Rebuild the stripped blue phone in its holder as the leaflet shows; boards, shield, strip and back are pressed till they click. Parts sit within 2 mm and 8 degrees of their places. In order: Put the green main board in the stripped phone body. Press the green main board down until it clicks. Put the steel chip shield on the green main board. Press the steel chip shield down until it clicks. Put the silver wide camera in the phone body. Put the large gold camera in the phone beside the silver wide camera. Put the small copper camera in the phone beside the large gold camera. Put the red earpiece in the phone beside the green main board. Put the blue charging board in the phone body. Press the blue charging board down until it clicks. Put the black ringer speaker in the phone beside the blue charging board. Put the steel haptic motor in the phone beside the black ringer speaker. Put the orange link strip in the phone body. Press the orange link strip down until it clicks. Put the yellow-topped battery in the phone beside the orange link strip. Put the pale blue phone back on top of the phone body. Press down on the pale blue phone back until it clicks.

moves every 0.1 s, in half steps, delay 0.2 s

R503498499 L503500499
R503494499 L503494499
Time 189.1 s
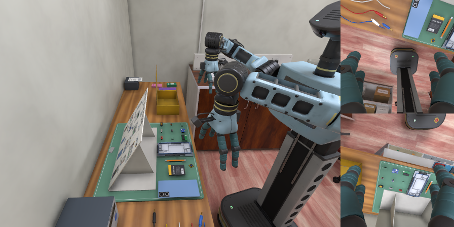C533 R549597470500600500531500405112t519434631i519566631m481566631r481434631e591564530 L536596352500600500469500595112t519566631i519434631m481434631r481566631e606553322

R503484499e498484499 L503484499e497486501
R503470499e498468499 L504468500e499470502
R504454500e498452499 L504454500e499456502
R504440500e499444497 L505442498e499448504
R504434500e497440497 L503434499e498444506
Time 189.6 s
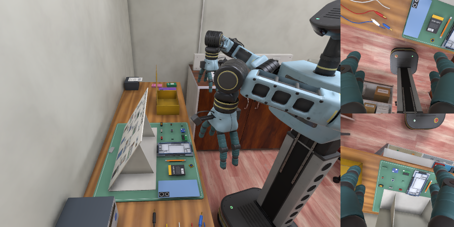C533 R549594470500600500531500405112t519434631i519566631m481566631r481434631e591562530 L536593352500600500469500595112t519566631i519434631m481434631r481566631e606551322

R503438499e497440497 L503438499e499444504
R503440499e499440497 L503442499e497446503
R503444499e499442497 L503446499e497448501
R503442497e499442497 L505444498e499446502
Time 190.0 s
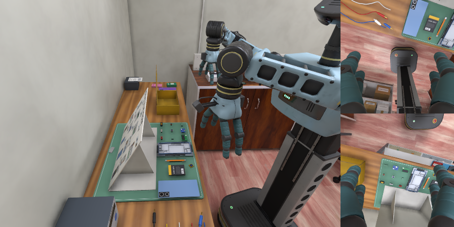C533 R549584470500600500531500405112t519434631i519566631m481566631r481434631e591553530 L536583352500600500469500595112t519566631i519434631m481434631r481566631e606542323

R505448498e498448499 L505448498e499450502
R505452498e498450499 L505452498e499452502
R504454500e498450499 L503452499e497454501
R503448499e498446499 L503448499e497450501
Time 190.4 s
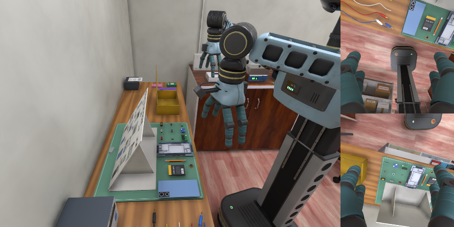C533 R549575470500600500531500405112t519434631i519566631m481566631r481434631e591543530 L536574352500600500469500595112t519566631i519434631m481434631r481566631e606533323

R503448499e498444499 L503448499e497448501
R503456499e500448500 L504456500e499450497
R503470499e500464500 L504472500e498466499
hold
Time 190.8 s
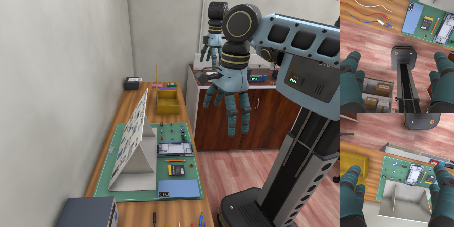C533 R549566470500600500531500405112t519434631i519566631m481566631r481434631e591535530 L536565352500600500469500595112t519566631i519434631m481434631r481566631e606524323

hold
R503498499
hold
hold
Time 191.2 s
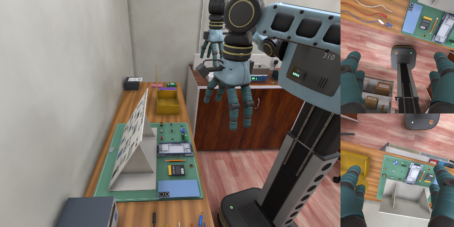C533 R549563470500600500531500405112t519434631i519566631m481566631r481434631e591531530 L536562352500600500469500595112t519566631i519434631m481434631r481566631e606520322

hold
B500499503
B502494510
B504487522
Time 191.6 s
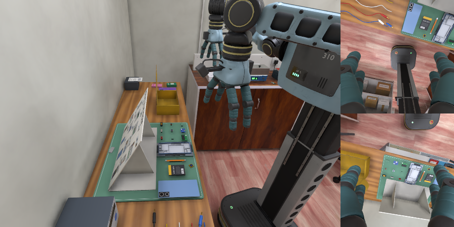C533 R549563470500600500531500405112t519434631i519566631m481566631r481434631e591531530 L536562353500600500469500595112t519566631i519434631m481434631r481566631e606520322

B506480534
B508475546
B510469555
B512464564
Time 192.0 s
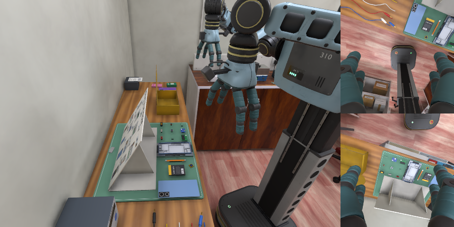C533 R543563466500600500538500407112t519434631i519566631m481566631r481434631e582531530 L538562348500600500462500593112t519566631i519434631m481434631r481566631e609520323

B513461571
B515458576
B515456579
B516455581
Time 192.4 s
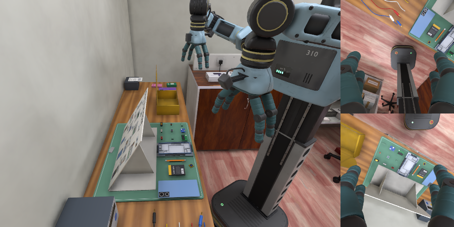C533 R526563457500600500555500416112t519434631i519566631m481566631r481434631e554531527 L544562340500600500445500584112t519566631i519434631m481434631r481566631e617520328

B516456582
B516456580
B514458575
B513462569
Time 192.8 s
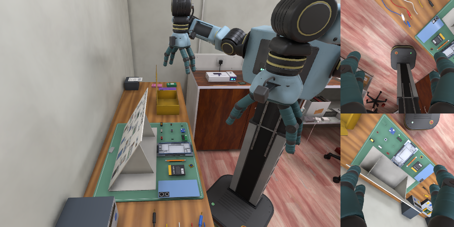C533 R508563440500600500573500431112t519434631i519566631m481566631r481434631e519531515 L553562331500600500427500569112t519566631i519434631m481434631r481566631e627520337

B512466562
B510470553
B507476543
B505482532
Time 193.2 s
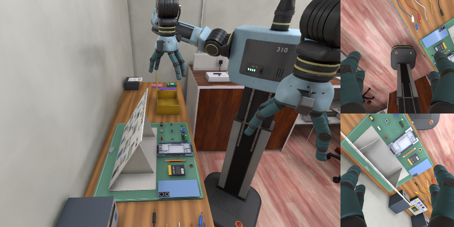C533 R496563423500600500585500447112t519434631i519566631m481566631r481434631e492530498 L562562325500600500415500553112t519566631i519434631m481434631r481566631e634520345

B503489521
hold
hold
hold
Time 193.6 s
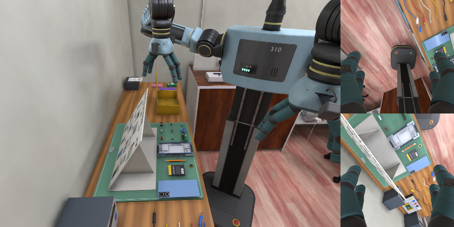C533 R493563415500600500589500454112t519434631i519566631m481566631r481434631e480530488 L566562323500600500411500546112t519566631i519434631m481434631r481566631e637520350

hold
hold
hold
hold
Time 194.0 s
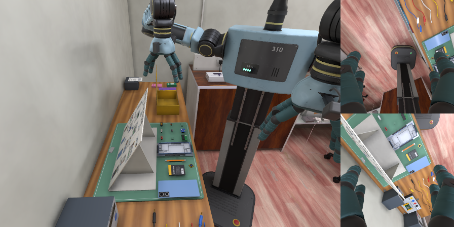C533 R494563416500600500589500454112t519434631i519566631m481566631r481434631e480531488 L567562323500600500411500546112t519566631i519434631m481434631r481566631e637520351

hold
hold
hold
hold
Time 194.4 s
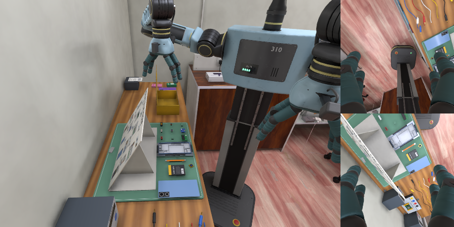C533 R493563416500600500589500454112t519434631i519566631m481566631r481434631e480531488 L566562323500600500411500546112t519566631i519434631m481434631r481566631e637520351

hold
hold
hold
hold
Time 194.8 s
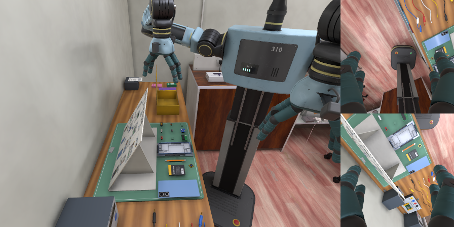C533 R493563416500600500589500454112t519434631i519566631m481566631r481434631e480531488 L566562323500600500411500546112t519566631i519434631m481434631r481566631e637520351

R509522503502498501500t500512500i500488500m500488500r500512500
R513546505504494500500
R519580505508490501500t500511500i500489500m500489500r500511500
R523600506511488500500t500510499i500490499m500490499r500510499
R526612510513486500500t500511498i500490500m500490500r500510500e493526491
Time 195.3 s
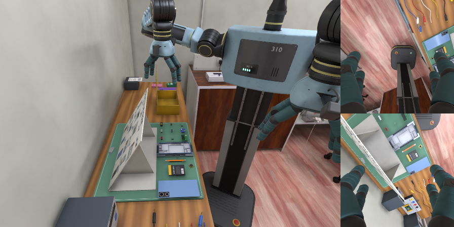C533 R494566416500600501589500455098t519444632i519557632m481557632r481443632e480532488 L566562323500600500411500546112t519566631i519434631m481434631r481566631e637520351

R526616512513486500500t500511493i500489495m500489495r500511495e492528486
R524618511512486502500t500515485i500488488m500488488r500512488e491526484
R521618512510486502500t500515483i500483482m500483482r500517482e493522478
R519618511510484502500t500512487i500486485m500486485r500514485e492518476
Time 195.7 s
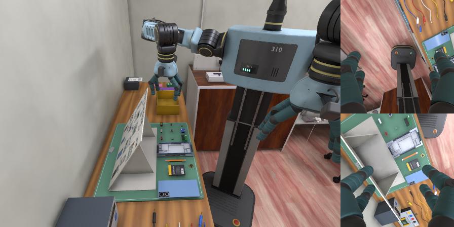C533 R497584417500600508593503462072t519457629i519545631m481545631r481455631e479536486 L566562323500600500411500546112t519566631i519434631m481434631r481566631e637520351

R516618514508484501500t500509491i500490488m500490488r500510488e493522474
R515618518506482502500t500503497i500492493m500492493r500508493e494524476
R515618523502482501500t500502498i500498497m500498497r500502497e494532483
R516616527500482500500t500502499i500497498m500497498r500503498
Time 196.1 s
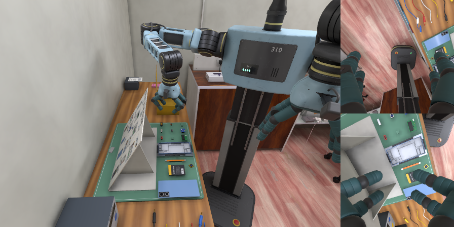C533 R500605419498599515596506471038t519474611i519528613m481528613r481472613e477540482 L566562323500600500411500546112t519566631i519434631m481434631r481566631e637520351

R514616531498482499500i500498499m500498499r500502499
R512614530496482500500t500506497i500490495m500490495r500510495e500532494
R512614532494482500500t500503499i500497498m500497498r500503498e501538496
R517610536490484498500t500499500i500501500m500501500r500499500e503538503
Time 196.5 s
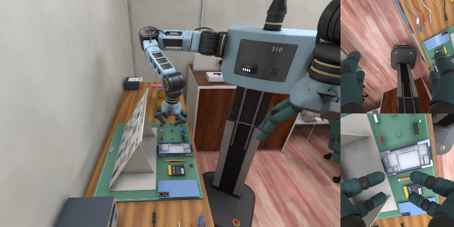C533 R502626423496599516598507482032t519477609i519524610m481524610r481476610e477545480 L566562323500600500411500546112t519566631i519434631m481434631r481566631e637520351

R524606545489484496500t500497502e503534514
R537592561483484494500t500498501e509528529
R550574574481486493500i500501501m500501501r500499501e513524552
R563552583481486493500e514514554
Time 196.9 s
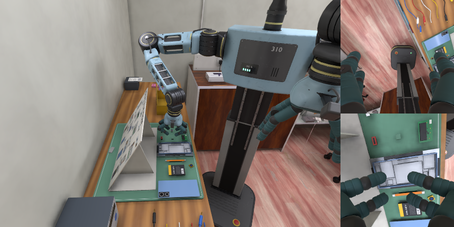C533 R505646428496599512599505491028t519478608i519522608m481522608r481478608e477551480 L566562323500600500411500546112t519566631i519434631m481434631r481566631e637520351

R569540585486484493500e513510545
R562544570491486495500e506516517
R548552550497488497500e503530491
R529542526
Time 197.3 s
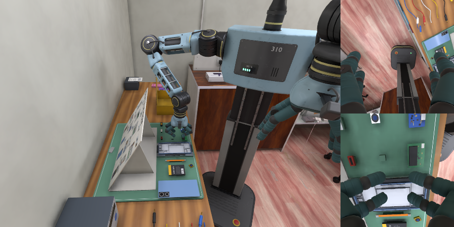C533 R514657441499600502600501500029t519477609i519523609m481523609r481477609e479554488 L566562323500600500411500546112t519566631i519434631m481434631r481566631e637519351

R514524509500496500500
R506506502
hold
R503498503
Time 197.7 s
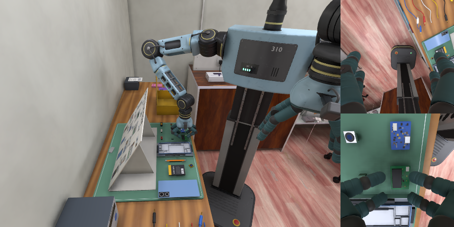C533 R520664447500600500600500505029t519477609i519523609m481523609r481477609e479558486 L566562323500600500411500546112t519566631i519434631m481434631r481566631e637520351

hold
R504500501
R506500502
R508504503
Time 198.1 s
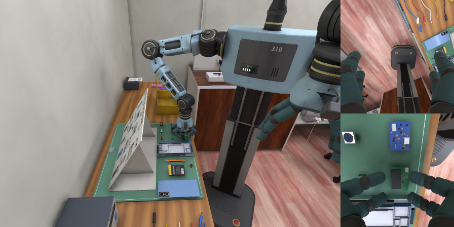C533 R521664447500600500600500506029t519477609i519523609m481523609r481477609e479558486 L566562323500600500411500546112t519566631i519434631m481434631r481566631e637520351

R508508503
R506512502
R504514501497502501500
R502514501
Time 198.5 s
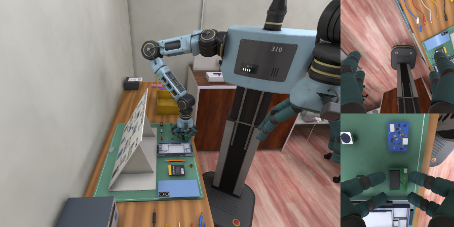C533 R521665447500600500600500506029t519477609i519523609m481523609r481477609e479559486 L566562323500600500411500546112t519566631i519434631m481434631r481566631e637520351

R502512501
R502508501500500500500
R502504501
hold
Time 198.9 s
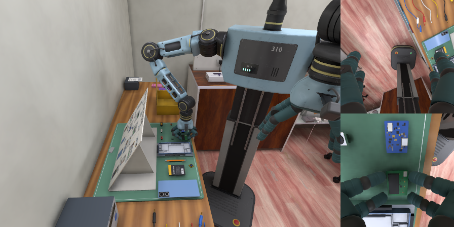C533 R521667447500600499600500505029t519477609i519523609m481523609r481477609e479560484 L566562323500600500411500546112t519566631i519434631m481434631r481566631e637520351

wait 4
R504498501
hold
hold
Rt500505500i500495500m500495500r500505500
hold
Rt500505500i500495500m500495500r500505500
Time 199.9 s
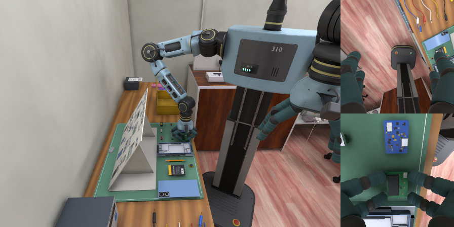C533 R522668447500600499600500505029t519477609i519523609m481523609r481477609e479561484 L566562323500600500411500546112t519566631i519434631m481434631r481566631e637520351

Rt500505500i500495500m500495500r500505500
Rt500503500i500495500m500495500r500505500
Rt500501499i500498499m500498499r500502499
Rt500503497i500495496m500495496r500505496
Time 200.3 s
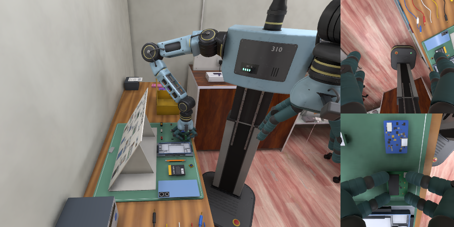C533 R522668447500600499600500505020t519482609i519519609m481518609r481482609e479561484 L566562323500600500411500546112t519566631i519434631m481434631r481566631e637520351

hold
hold
hold
R503486503
R502470501
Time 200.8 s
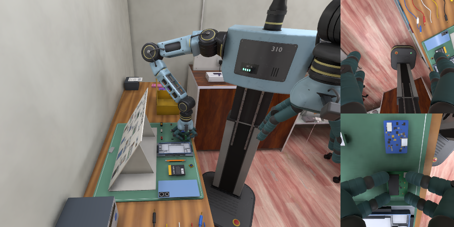C533 R522668447500600499600500505020t519482609i519518609m481518609r481482609e479561484 L566562323500600500411500546112t519566631i519434631m481434631r481566631e637520351

R492444493
R478428479
R453438459
R435460440500498500500
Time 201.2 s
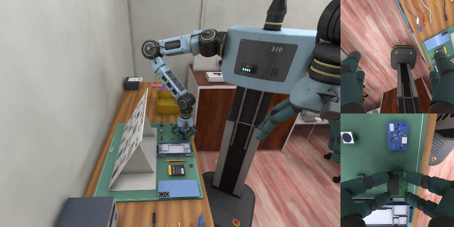C533 R521662447500600499600500505020t519482609i519518609m481518609r481482609e480558487 L566562323500600500411500546112t519566631i519434631m481434631r481566631e637520351

R418482427
R414492421
R417506425
R425522432
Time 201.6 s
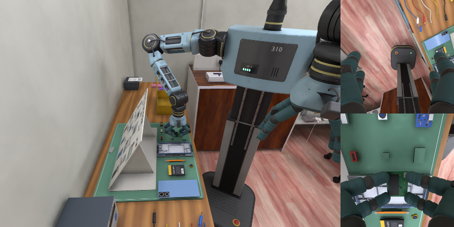C533 R509655437500600500600500506020t519482609i519518609m481518609r481482609e480553490 L567562323500600500411500546112t519566631i519434631m481434631r481566631e637520351

R449540453
R471548474
R490538492
hold
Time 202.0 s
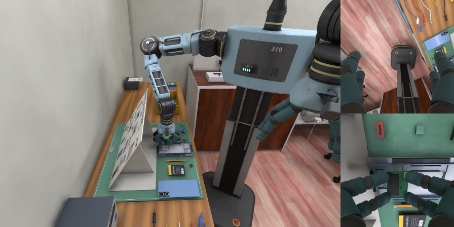C533 R497660427501600500600499506020t519482609i519518609m481518609r481482609e478555484 L566562323500600500411500546112t519566631i519434631m481434631r481566631e637519351

hold
hold
hold
R502504501
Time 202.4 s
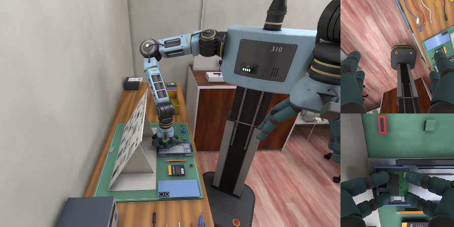C533 R496664426500600500600500506020t519482609i519518609m481518609r481482609e478558481 L566562323500600500411500546112t519566631i519434631m481434631r481566631e637519351

R502508501502500501500
R502510501
R502508501
hold
hold
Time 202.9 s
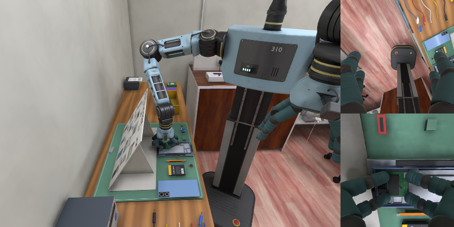C533 R496665426500600500600500506020t519482609i519518609m481518609r481482609e478558480 L566562323500600500411500546112t519566631i519434631m481434631r481566631e637520351

hold
Rt500502499i500497498m500496498r500503498
Rt500501499i500499499m500499499r500501499
Rt500499500i500501500m500501500r500499500
Rt500497500i500503500m500503500r500497500
hold
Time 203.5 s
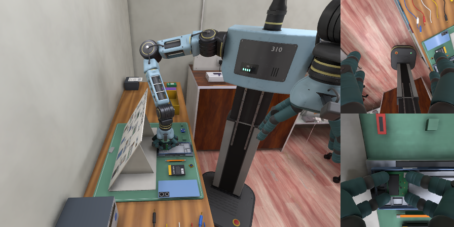C533 R496666426500600500600500506020t519482609i519519609m481518609r481482609e478559479 L566562323500600500411500546112t519566631i519434631m481434631r481566631e637519351

hold
Rm500502500
R504496501r500499500
R504492501r500499500
R502488501
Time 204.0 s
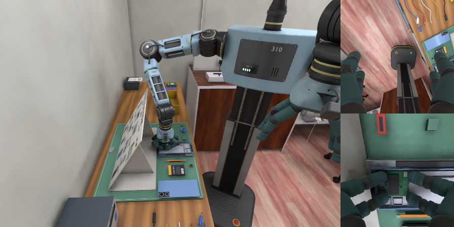C533 R496665426500600500600500506026t519479609i519521609m481521609r481479609e478559479 L566562323500600500411500546112t519566631i519434631m481434631r481566631e637519351

R502482501
R502464501
R504448501
R503454503
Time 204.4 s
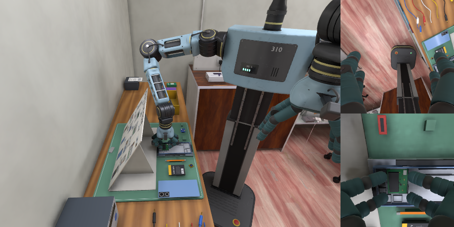C533 R496663426500600500600500506026t519479609i519521609m481522609r481479609e478558480 L566562323500600500411500546112t519566631i519434631m481434631r481566631e637520351

hold
R502492501
hold
hold
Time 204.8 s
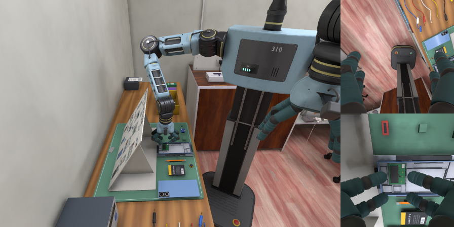C533 R496657426500600500600500506026t519479609i519521609m481522609r481478609e478555484 L566562323500600500411500546112t519566631i519434631m481434631r481566631e637520351

hold
Rr500500501
Rt500506507i500499508m500499508r500501508
Rt500520514i500495521m500495521r500505521
Rt500534514i500492527m500492527r500508527
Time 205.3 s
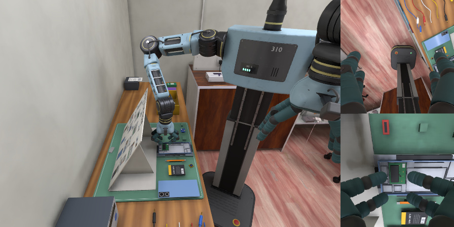C533 R496657426500600500600500506026t519479609i519521609m481522609r481478609e478555484 L566562323500600500411500546112t519566631i519434631m481434631r481566631e637520351

Rt500543505i500490522m500490522r500510521
Rt500539494
Ri500493503
Rt500517489i500487499m500496500
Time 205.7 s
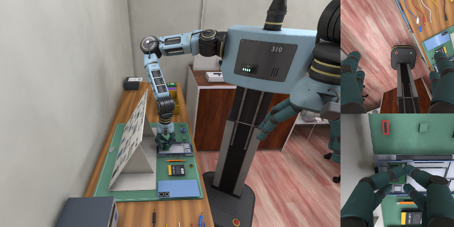C533 R496657426500600500600500506000t519503626i519518633m481518633r481482633e478555484 L566562323500600500411500546112t519566631i519434631m481434631r481566631e637520351

Rt498507494i500484498m500497498r500502499
Rt492500497i500481490m500498491r500504492
Rt487486502i500483477m500500477r500502478
Rt487483502i500488467m500503469r500497470
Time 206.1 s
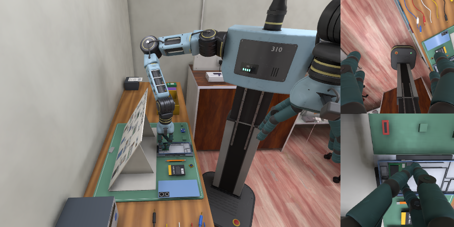C533 R496657426500600500600500506000t518519629i519529641m481511639r481489639e478555484 L566562323500600500411500546112t519566631i519434631m481434631r481566631e637520351

Rt492487501r500495475
Rt495491501i500498483
Rt497498500r500497494
Ri500500497m500501497r500499497
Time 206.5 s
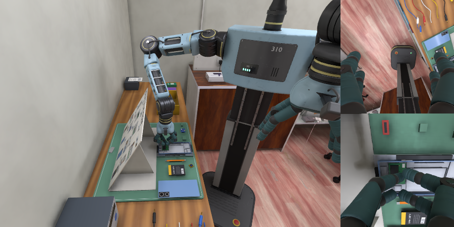C533 R496657426500600500600500506000t504503631i519514614m481510612r481490613e478555484 L566562323500600500411500546112t519566631i519434631m481434631r481566631e637520351

Ri500499498r500499498
R500502500t499500500i500499498
R496506499
R496508499t499500501i500499499
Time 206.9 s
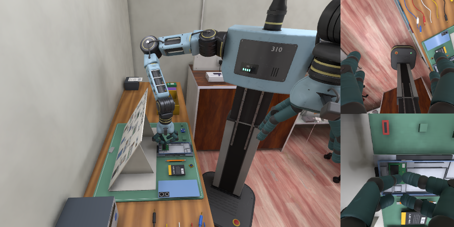C533 R496657426500600500600500506000t502501631i519514607m481512605r481488606e478555484 L566562323500600500411500546112t519566631i519434631m481434631r481566631e637520351

R498510499
R502512501
R502512501
R504512501
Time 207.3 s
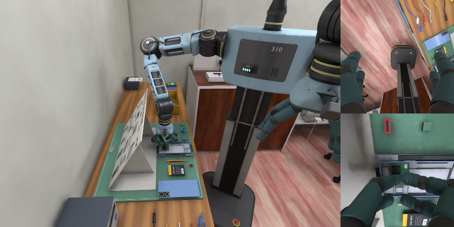C533 R495659426500600500600500506000t501501632i519513606m481512605r481487605e478556483 L566562323500600500411500546112t519566631i519434631m481434631r481566631e637520351

R503518503t500499500
R503522503
R503526503
R505526504t500497501
